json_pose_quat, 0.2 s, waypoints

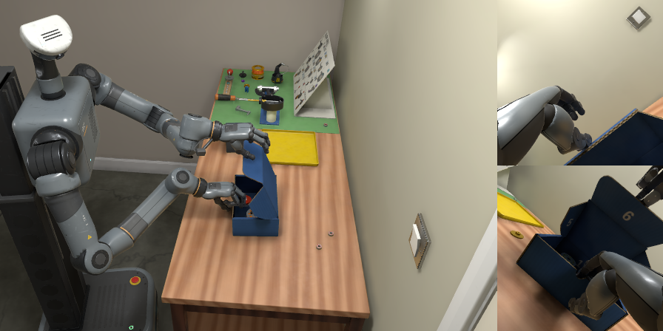R 564 -84 852, 42 -3 -90, 90 -2 43, 31, tips 17 23 123, 26 71 125, 6 70 125, -13 40 66. L 640 -80 1068, 63 -2 -78, -77 14 -63, 37, tips 16 -21 124, 26 -75 125, 6 -75 125, -13 -40 67. Base. Camera 437 -1217 1893, 12 79 -61, 99 -13 3
{"right": {"position": [0.564, -0.084, 0.852], "rotation": [0.163, 0.698, 0.682, 0.145], "gripper": 0.031, "thumb": [0.017, 0.023, 0.123], "index": [0.026, 0.071, 0.125], "middle": [0.006, 0.070, 0.125], "ring": [-0.013, 0.040, 0.066]}, "left": {"position": [0.640, -0.080, 1.068], "rotation": [0.245, -0.615, 0.714, -0.226], "gripper": 0.037, "thumb": [0.016, -0.021, 0.124], "index": [0.026, -0.075, 0.125], "middle": [0.006, -0.075, 0.125], "ring": [-0.013, -0.040, 0.067]}, "base": [0.000, 0.000, 0.000]}

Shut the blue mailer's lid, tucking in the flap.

{"right": {"position": [0.565, -0.084, 0.835], "rotation": [0.148, 0.701, 0.682, 0.146], "gripper": 0.032, "thumb": [0.017, 0.022, 0.124], "ring": [-0.013, 0.039, 0.069]}, "left": {"position": [0.650, -0.082, 1.030], "rotation": [0.155, -0.635, 0.748, -0.116], "gripper": 0.044, "thumb": [0.018, -0.014, 0.123], "index": [0.026, -0.074, 0.125], "middle": [0.006, -0.074, 0.124]}}
